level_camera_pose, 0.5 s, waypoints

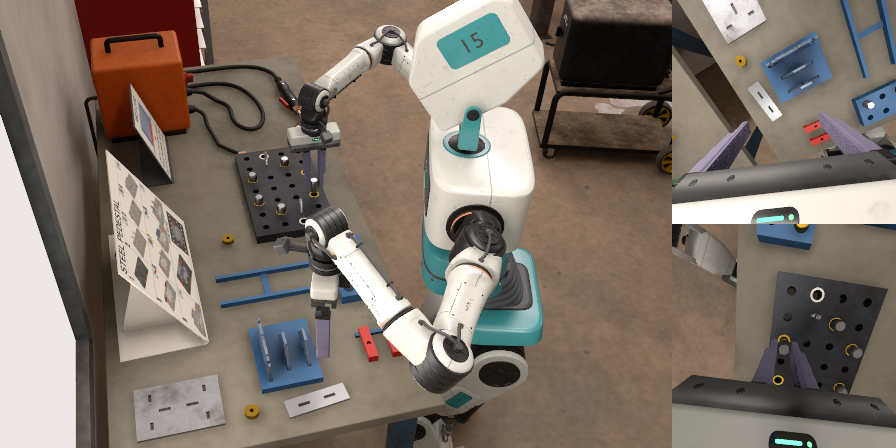R -37 1237 1564, 0 100 0, -97 0 -25, 23. L 0 1130 975, 0 100 0, 8 0 100, 128. Base. Camera 1308, 1 66 75, 100 -2 0
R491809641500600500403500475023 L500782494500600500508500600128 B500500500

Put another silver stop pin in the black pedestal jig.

R491811641500600500403500475010
